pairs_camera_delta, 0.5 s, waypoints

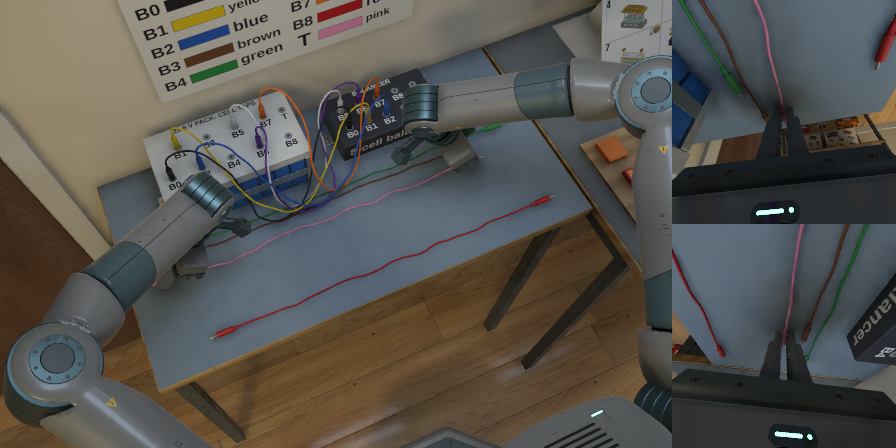R 265 -129 1262, 47 21 86, -38 -83 41, 9. L -314 99 1166, -44 52 73, 31 85 -42, 9. Base. Camera 1101, -3 -45 -89

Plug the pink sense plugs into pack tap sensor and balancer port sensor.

R: position x=-17 y=-42 z=-60 rotation rx=+6.8 ry=-18.1 rz=+27.4 grip=-9 | L: position x=+68 y=-89 z=-94 rotation rx=+23.8 ry=+6.8 rz=-24.6 grip=-9 | base forward=+0 left=+0 turn_left=+0.0
